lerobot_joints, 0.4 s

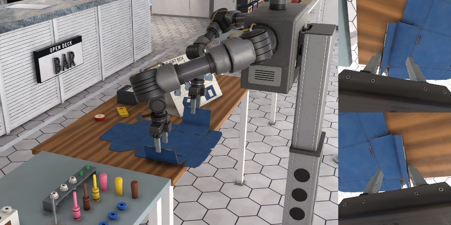R joints 82 33 -118 107 -52 -13 -22, 444 -204 92, 0 15 -99, 1 -99 -15, 60. L joints 71 37 -100 106 -64 -17 -25, 441 205 91, 0 -15 -99, 1 -99 15, 59. Torso joints 847. Base. Camera -248 1702 924, 37 -85 -39, -92 -40 -1
{"right_j1.pos": 81.6, "right_j2.pos": 33.4, "right_j3.pos": -117.8, "right_j4.pos": 106.8, "right_j5.pos": -51.9, "right_j6.pos": -12.7, "right_j7.pos": -21.6, "right_grip.pos": 55, "left_j1.pos": 70.9, "left_j2.pos": 36.6, "left_j3.pos": -100.2, "left_j4.pos": 106.2, "left_j5.pos": -64.4, "left_j6.pos": -17.2, "left_j7.pos": -24.6, "left_grip.pos": 54, "t1.pos": 847.2, "forward.pos": 0.0, "left.pos": 0.0, "turn_left.pos": 0.0}

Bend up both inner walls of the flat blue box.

{"right_j1.pos": 78.4, "right_j2.pos": 39.0, "right_j3.pos": -119.4, "right_j4.pos": 102.7, "right_j5.pos": -47.5, "right_j6.pos": -11.8, "right_j7.pos": -31.4, "right_grip.pos": 54, "left_j1.pos": 68.3, "left_j2.pos": 42.4, "left_j3.pos": -102.3, "left_j4.pos": 102.4, "left_j5.pos": -58.3, "left_j6.pos": -16.2, "left_j7.pos": -34.9, "left_grip.pos": 54, "t1.pos": 847.7, "forward.pos": 0.0, "left.pos": 0.0, "turn_left.pos": 0.0}
